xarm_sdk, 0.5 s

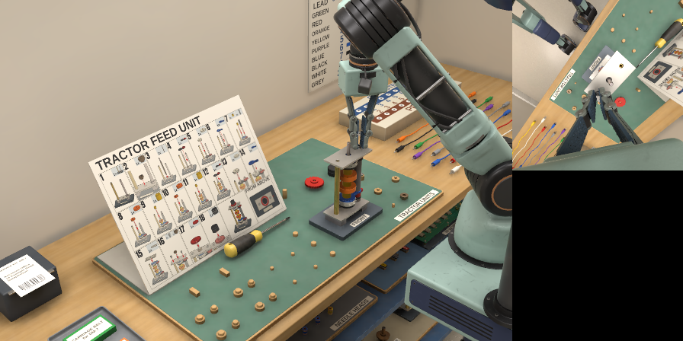R 420 -119 1012, 1 1 -100, 58 81 1, 9. Base. Camera -379 981 1748, 62 -60 -52, -71 -70 -4
arm.set_servo_cartesian([419.6, -118.6, 1012.1, 179.3, 0.0, 144.3])
arm.set_gripper_position(57)
base.move(0.0, 0.0, 0.0)

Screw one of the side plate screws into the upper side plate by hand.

arm.set_servo_cartesian([419.6, -118.6, 1011.1, 179.3, 0.0, 144.2])
arm.set_gripper_position(150)
